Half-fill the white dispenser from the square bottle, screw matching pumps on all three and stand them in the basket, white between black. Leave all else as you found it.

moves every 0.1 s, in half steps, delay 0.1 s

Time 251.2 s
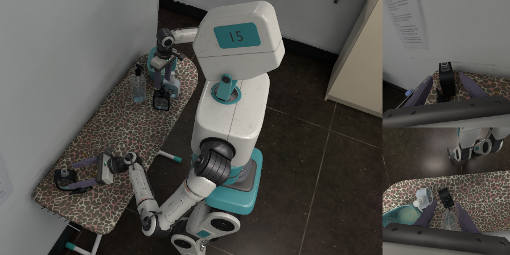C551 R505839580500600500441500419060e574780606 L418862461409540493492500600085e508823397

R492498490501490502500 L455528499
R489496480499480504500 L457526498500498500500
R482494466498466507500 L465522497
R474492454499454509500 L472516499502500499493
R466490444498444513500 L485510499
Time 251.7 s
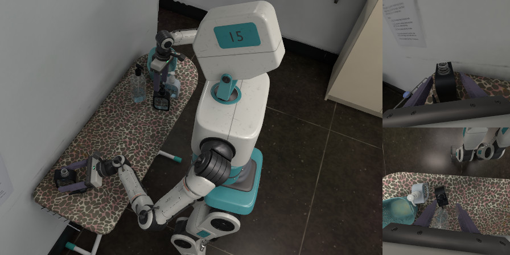C551 R500837572495600499464497407060e571783605 L407868460409540492491500600085e505822403

R465490440499440515500 L496502499499500498500
R466490438501438515500 L500500500499500498493
R463490436501438516500 L500500500500500500493
R463494436502438518500 L500500500500500500493
R464496438504438518500 L502500499500500500493
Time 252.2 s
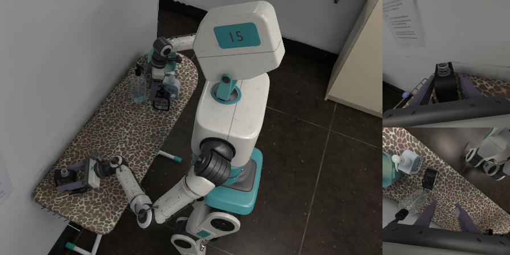C551 R492835557483598494517497402060e563787603 L406869460409541492491500600067e504822403

R464498438506438517500 L500500500500500500493
R464498438508440518500 L500502500500500500493
R465500436509440520500 L501500502500500500493
R465502436510440522500 L500500500500500500493
R464502438512440521500 L500500500500500500493
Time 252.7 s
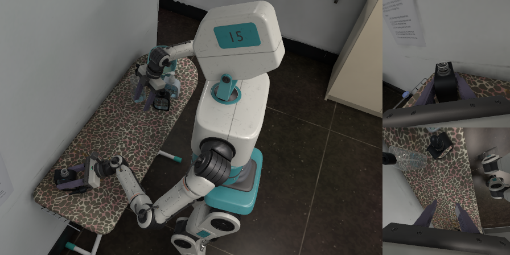C551 R482835539472595488569511428060e553792598 L407869460409541492491500600050e504822403

R464504438514440523500 L500500500500500500493
R464506438515442525500 L500500500500500500493
R466508438515444525500e468504481
R466510438517444524500
R464512438519444525500 L500500500500500500493
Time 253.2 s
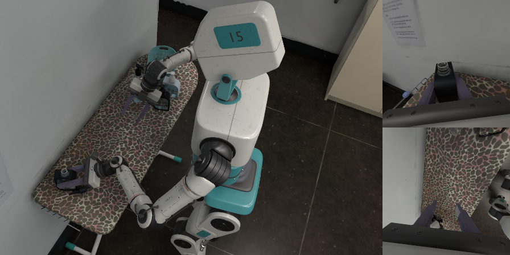C551 R472836522460590482591537479060e544795592 L407869460409541492491500600045e504822403

R464514438522444526500 L500500500500500500504
R464514438522446526500 L500496500
R465516436522446528500 L500482500
R466518438524448528500 L499464498500502500500
R466520438527448529500 L502448493500504500500
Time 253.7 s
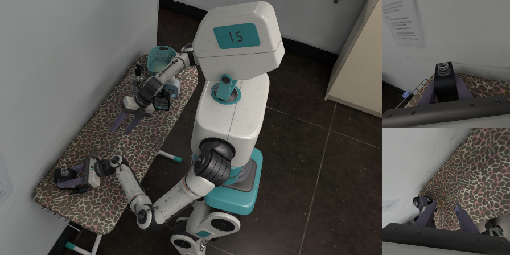C551 R462841504449583476575556535060e535797585 L407866460409541492491500600045e504822402

R466522438527450529500 L506442481500508500500
R466522438527452531500 L514454459500518500500
R466524438529452530500 L521472438499528498500
R466526438531452529500 L526482428499532498500
R467528440532454531500 L528488427499534498500
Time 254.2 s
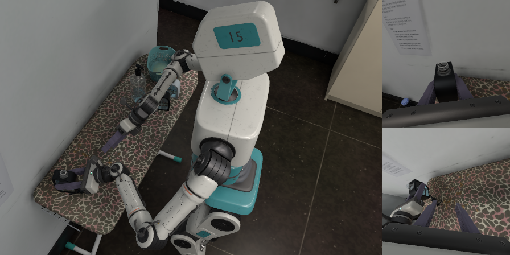C551 R452847486439574471531555578060e526798575 L410855449410542507508500600045e505816383

R467530440533456533500 L528492429500534500500
R466532438534456533500 L528496429500534500500
R466532438536458532500 L528500427501532502500
R467532441534460533500 L527504430501532502500
R474528454528468526500 L524506441501528502500
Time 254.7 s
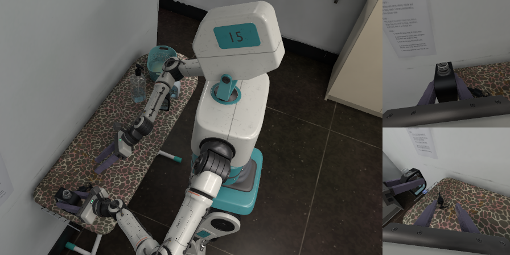C551 R443856469431564467479526594060e517798562 L419854429417542536539500592045e516795354

R482522466522476520500 L520506455503522501500
R483518470516480516500 L519508462503520501500
R487514475513484513500 L516508467501516502500
R489510480512488511500 L512508468498512501500
R494508487509492508500 L506504475e548546517
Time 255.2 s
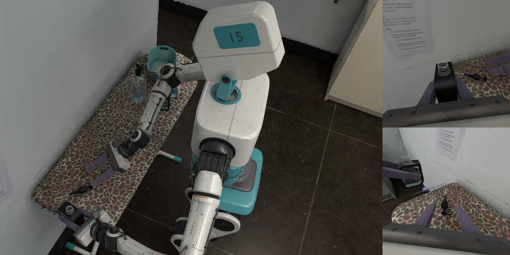C551 R437862459427558463456502590060e513798550 L424856417426541553558499581045e534797348

L500500487499502503500e528528514
Le506508504
L498496501
hold
L500498500
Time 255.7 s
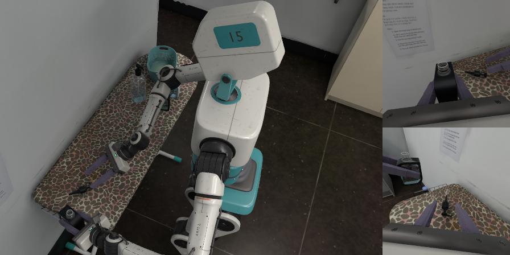C551 R437862459427557463455500589060e513798549 L425856415426541554559501581045e538801350

hold
hold
hold
hold
hold
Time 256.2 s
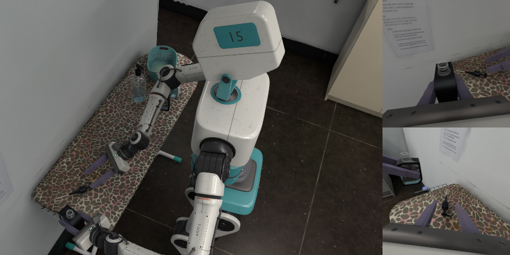C551 R437862459427557463455500589060e513798549 L425856415426541554559501581045e538801350

hold
hold
hold
hold
hold
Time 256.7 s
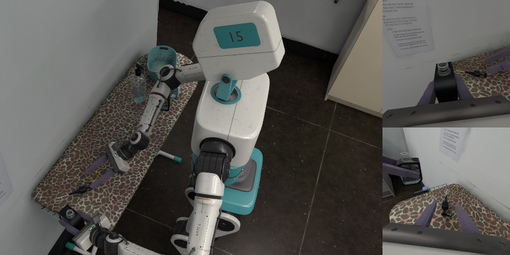C551 R437862459427557463455500589060e513798549 L425856415426541554559500581045e538801350

hold
hold
hold
hold
hold
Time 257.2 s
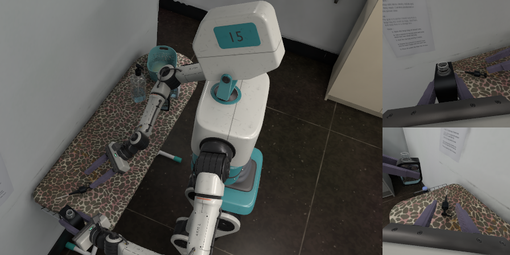C551 R437862459427557463455500589060e513798549 L425856415426541554559501581045e538801350

hold
hold
hold
hold
hold
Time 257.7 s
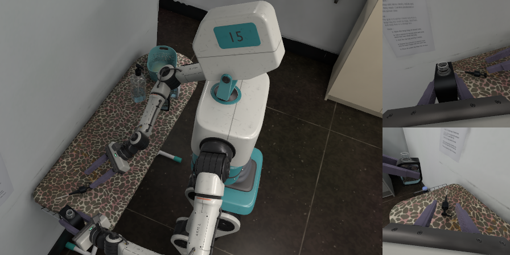C551 R437862459427557463455500589060e513798549 L425856415426541554559501581045e538801350

hold
hold
hold
hold
hold
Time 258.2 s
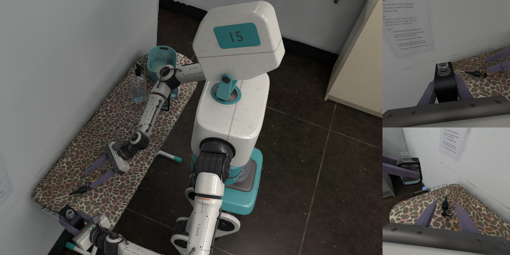C551 R437862459427557463455500589060e513798549 L425856415426541554559501581045e538801350

R500502500 L500498500500500500490
R492512496
R485526493
R480538490 L500500500
R478546486
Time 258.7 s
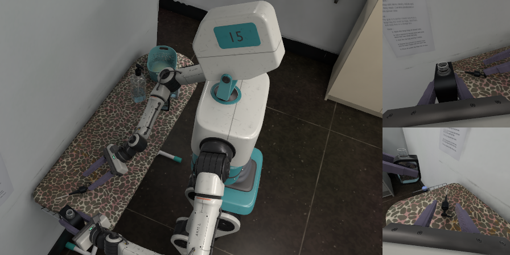C551 R435866458427557463455500589060e513799547 L425856415426541554559500581045e538800350

R478542486
R479534488
R480524492
R483518493500500500460
R490508495500500500460
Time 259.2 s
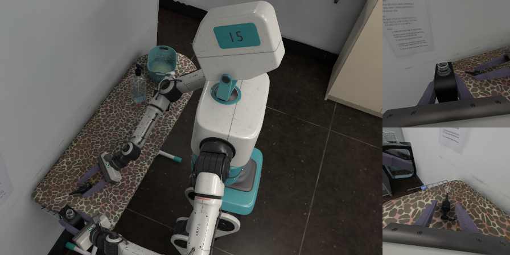C551 R429876454427557463455500589060e514804537 L425856415426541554559501581045e538800350

R497502499500502500460
hold
R500500500500500500460
R500500500500500500471
R500496500
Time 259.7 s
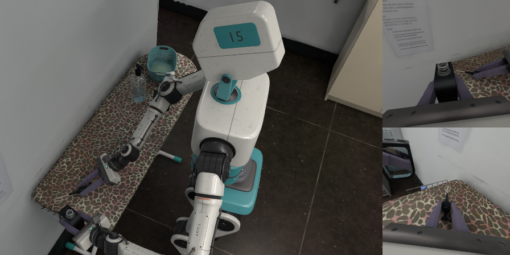C551 R428877454427557463455500589029e514804535 L425856415426541554559501581045e538801350

R502478499
R501458502
R501436504497500499500
R503424508492504496500
R512426517479512488500
